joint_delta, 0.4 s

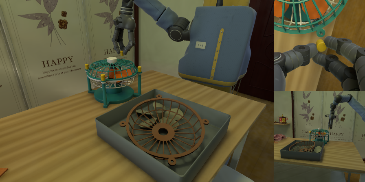R joints 152 47 -131 127 -80 30 -111, 583 -340 195, 6 -11 -99, -5 -99 11, 0, tips 0 -14 175, 15 17 178, -15 -1 173. Torso joints 459. Base. Camera 1295 236 384, -75 -51 -43, -56 83 -1

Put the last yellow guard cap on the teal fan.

R493504487501513469433500t500510496i500485494m500500501 T501 B500500500
